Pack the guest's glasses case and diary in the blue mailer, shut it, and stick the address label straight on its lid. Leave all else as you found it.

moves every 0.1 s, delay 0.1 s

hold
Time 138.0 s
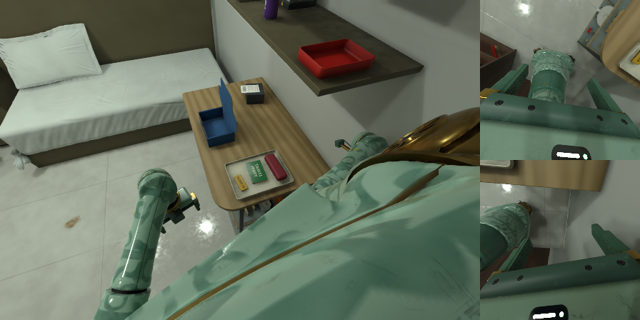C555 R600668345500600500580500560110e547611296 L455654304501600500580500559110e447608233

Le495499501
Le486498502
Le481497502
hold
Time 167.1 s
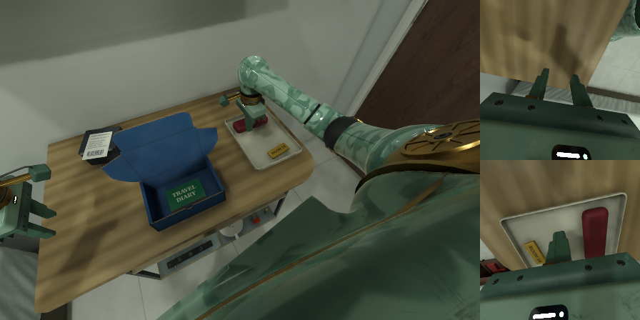C555 R510627376500600500452500588000e565585331 L393612287500600500546500411040e388576218

R500500500500500500540
R500499500500500500540
R500499500500500500537
hold
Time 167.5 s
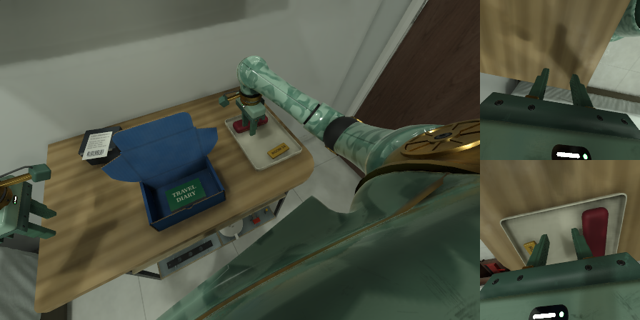C555 R510627376500600500452501588070e564585331 L393612287500600500546500411040e388576218

hold
R501500505
R503502517
R504503531
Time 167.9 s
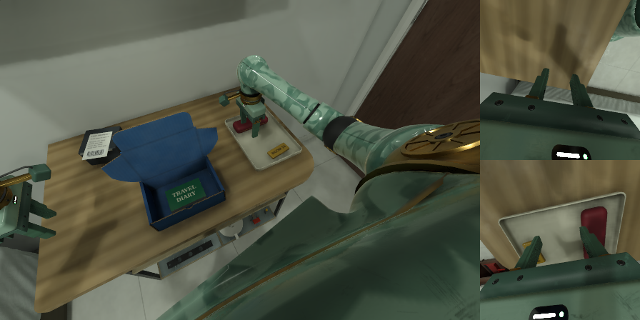C555 R511628381500600499452501588070e563585332 L393612287500600500546500411040e388576218

R505504541501501500500
R505506544
R505510539501501501500
R504516529
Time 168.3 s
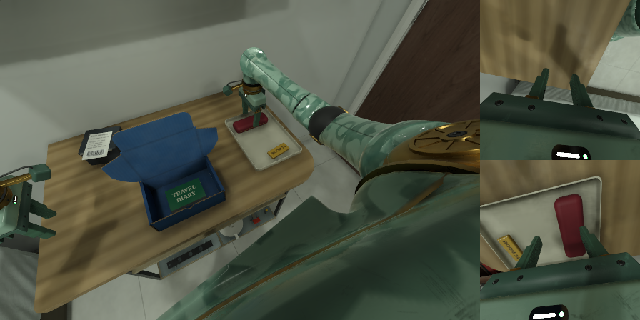C555 R513631396500600499453501588070e553580337 L393612287500600500546500411040e388576217

R502523515
R501527505
R500527501
R500521500
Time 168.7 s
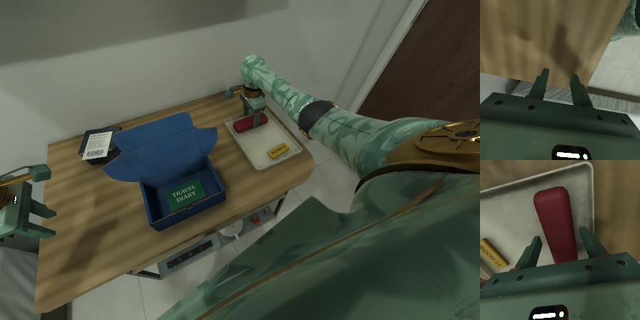C555 R513641400500600499453500588070e547579337 L393612287500600500546500411040e388576218

R500511500
hold
hold
R501499500500500500492
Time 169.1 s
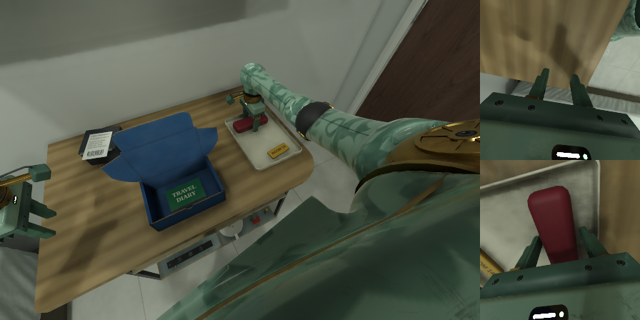C555 R513644400500600500453500588070e547579337 L393612287500600500546500411040e388576218

hold
R500499500500500500492
R500499499501500500492
R500500499501500500492
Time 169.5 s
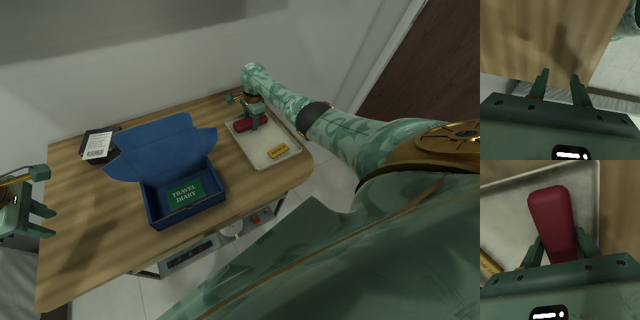C555 R513644400500600500453500588055e547579337 L393612287500600500546500411040e388576217

R500500500500500500492
hold
R500500500
hold
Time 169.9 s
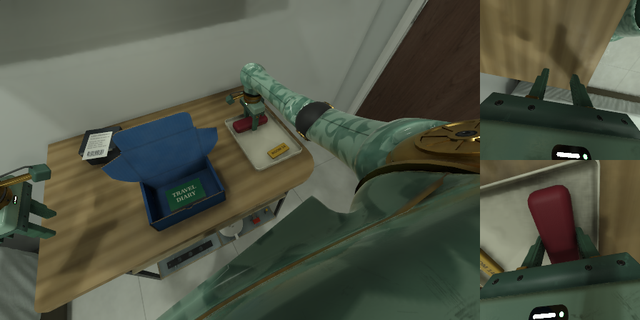C555 R513644400500600500453500588055e547579337 L393612287500600500546500411040e388576218

hold
R500484499
R500468496
R498461483
R497465468
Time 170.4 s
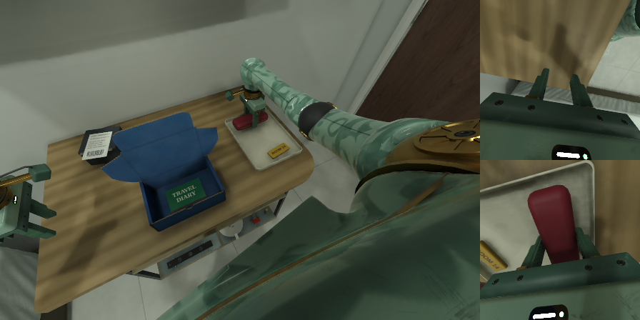C555 R513636399500600501453499588055e552580336 L393612287500600500546500411040e388576217

R495476455499501500500
R494487449
R493493446
R493494445
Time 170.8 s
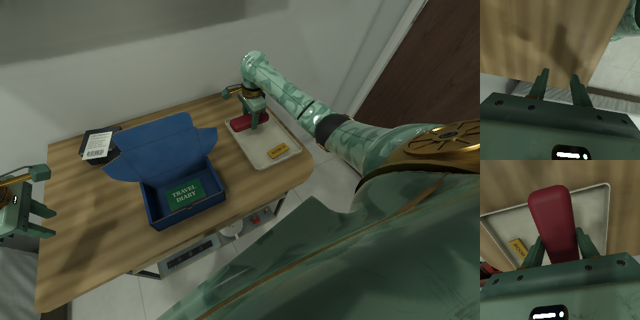C555 R511627381499600501454499589055e563586330 L393612287500600500546500411040e388576218

R493494444
R492494445
R487495447499501499500
R482495449e499501500
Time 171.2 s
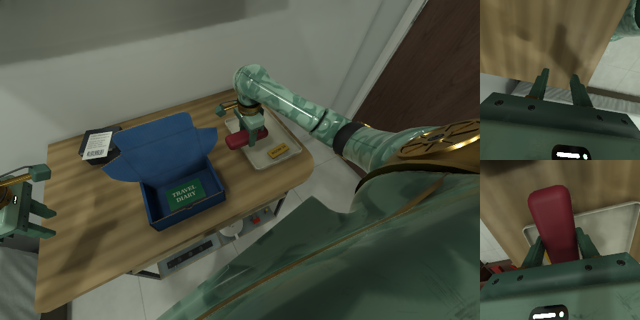C555 R506625356500600501455499589055e571586328 L393612287500600500546500411040e388576218

R473495453499500500500e486503502
R465497457e475504504
R459498464e465504505
R455499469
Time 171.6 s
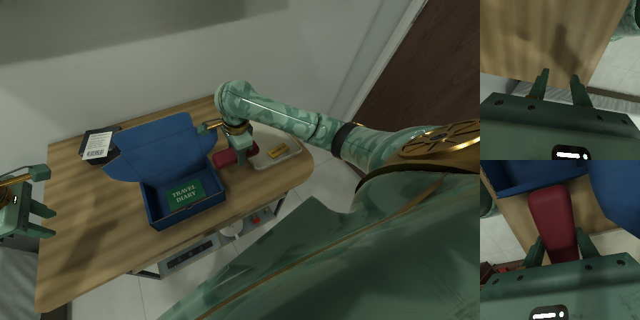C555 R495624340500600501455500589055e561588329 L393612287500600500546500411040e388576218

R453499473e456496507
R452498474
R452498475
R453499475
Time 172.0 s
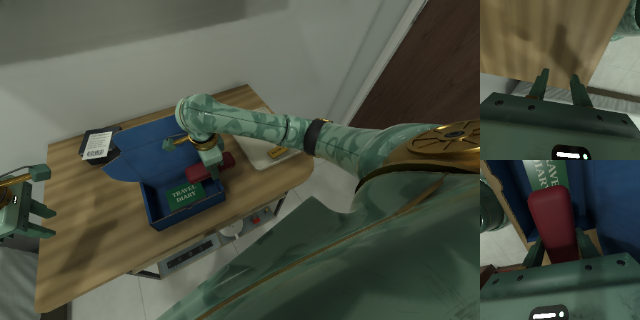C555 R473624327501600500455500589055e542587331 L393612287500600500546500411040e388576218

R458499478e458502489
R466499482e466502488
R481499490
R494499496
